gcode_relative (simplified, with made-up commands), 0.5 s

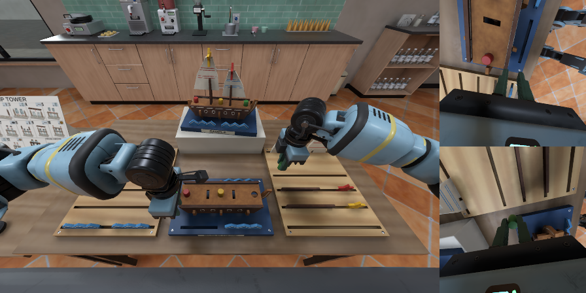R 493 -221 116, 1 1 -100, -100 0 -1, 19. L 344 123 114, 0 0 -100, -100 0 0, 20. Base. Head 0 47. Camera 177 0 546, 68 0 -73, 0 -100 0

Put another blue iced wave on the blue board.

T1 G91 G1 X-74.0 Y85.3 Z22.1 A0.0 B0.0 C0.0 S0.0
T2 G91 G1 X-17.0 Y124.8 Z-31.2
